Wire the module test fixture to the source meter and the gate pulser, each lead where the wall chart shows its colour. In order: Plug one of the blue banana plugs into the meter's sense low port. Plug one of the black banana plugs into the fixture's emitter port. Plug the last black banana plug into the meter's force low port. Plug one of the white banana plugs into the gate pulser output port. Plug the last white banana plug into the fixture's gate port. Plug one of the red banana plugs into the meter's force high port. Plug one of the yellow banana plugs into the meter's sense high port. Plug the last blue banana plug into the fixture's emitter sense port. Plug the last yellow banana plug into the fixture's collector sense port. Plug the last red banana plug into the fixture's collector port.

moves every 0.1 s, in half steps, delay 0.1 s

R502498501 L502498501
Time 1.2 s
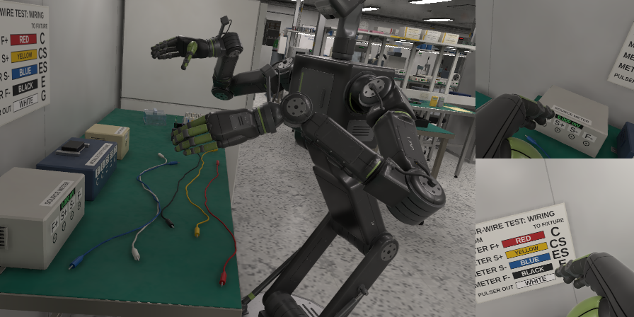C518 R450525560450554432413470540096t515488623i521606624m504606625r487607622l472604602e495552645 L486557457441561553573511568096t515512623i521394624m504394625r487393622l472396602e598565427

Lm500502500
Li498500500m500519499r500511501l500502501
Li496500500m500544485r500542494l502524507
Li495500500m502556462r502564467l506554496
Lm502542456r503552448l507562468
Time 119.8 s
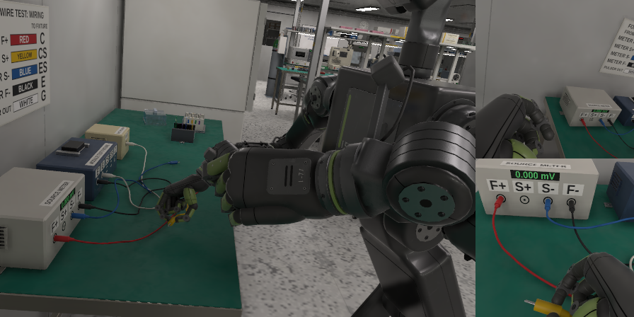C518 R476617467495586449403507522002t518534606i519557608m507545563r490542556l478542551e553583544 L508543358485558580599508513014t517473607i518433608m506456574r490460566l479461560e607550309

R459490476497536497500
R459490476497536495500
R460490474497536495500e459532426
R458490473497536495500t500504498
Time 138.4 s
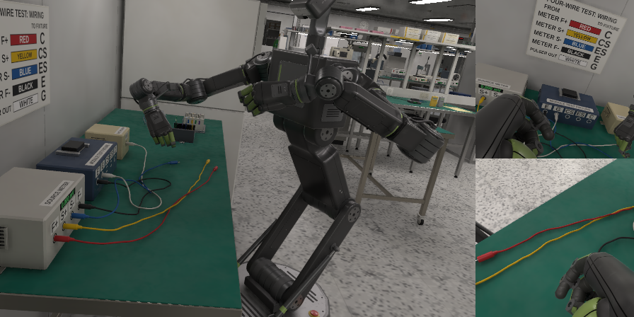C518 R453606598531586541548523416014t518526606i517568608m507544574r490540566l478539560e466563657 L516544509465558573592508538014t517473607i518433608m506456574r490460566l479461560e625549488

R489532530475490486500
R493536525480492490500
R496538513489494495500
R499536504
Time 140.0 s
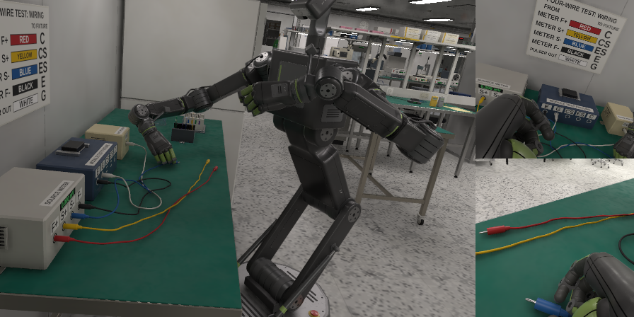C518 R454627604539589525554500416005t518532605i518561606m506543573r490540565l479539559e472572661 L516544509465558573592508538014t517473607i518433608m506456574r490460566l479461560e625550488

Rt500498502i499503502m500500502r500500501l500500501
hold
hold
Ri500501500
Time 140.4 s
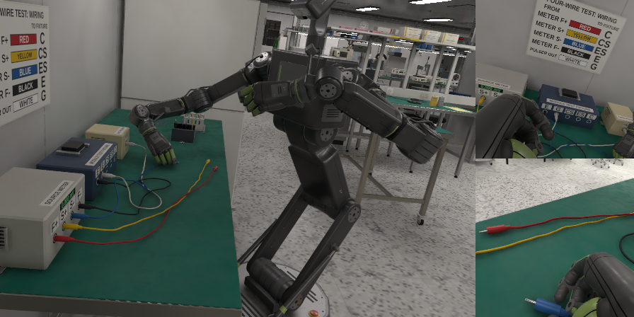C518 R454627604539589525554500416007t518531606i518563608m506543574r490540566l478539559e472572661 L516544509465558573592508538014t517473607i518433608m506456574r490460566l479461560e625550488

hold
R499500502
R499504502
R502502501
hold
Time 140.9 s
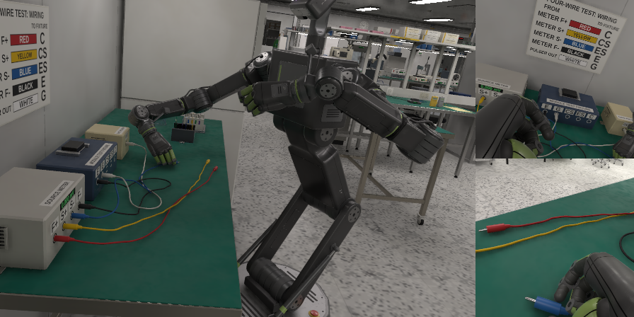C518 R454628604539589525554500416008t517530607i518564608m506543575r490540566l478539560e472572661 L516544509465558573592508538014t517473607i518433608m506456574r490460566l479461560e625550488

hold
hold
R501502502
R501504502
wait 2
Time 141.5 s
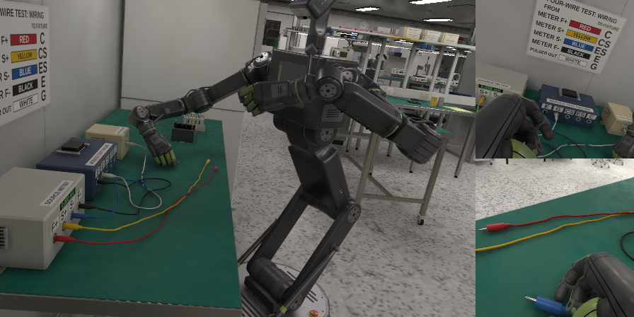C518 R454629605539589525554500416008t518530607i518564608m506543575r490540566l478539560e472573661 L516544509465558573592508538014t517473607i518433608m506456574r490460566l479461560e625550488

hold
hold
R502500501
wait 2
R502502501t499505500i500495500
Rt500505500
hold
Ri500501500
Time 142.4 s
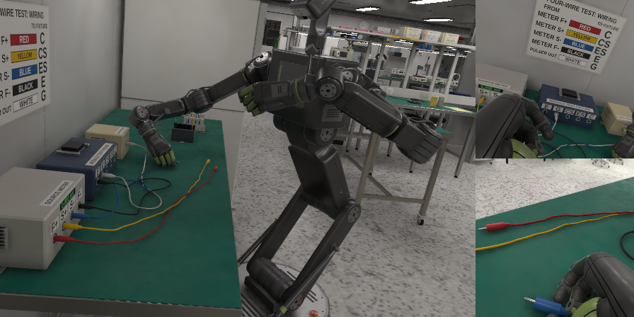C518 R454629604539589525554500416003t518533606i518560608m506543575r490540566l478539560e472573660 L516544509465558573592508538014t517473607i518433608m506456574r490460566l479461560e625550488

Ri500501500
Rt499502500
Rt499503500
R502502501
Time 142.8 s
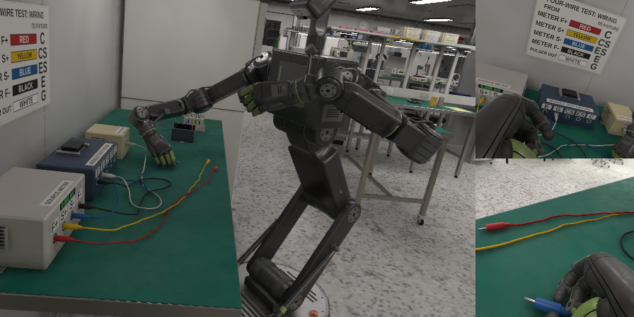C518 R454629604539589525554500416002t518535607i518561608m506543575r490540566l478539560e472573660 L516544509465558573592508538014t517473607i518433608m506456574r490460566l479461560e625550488

Rt499504500
Rt499501499i500497499m500500499
Rt500505497i501493497m500500497r500500497l501501498
Rt500508495i502491495
Ri502491496m500500497l501501497
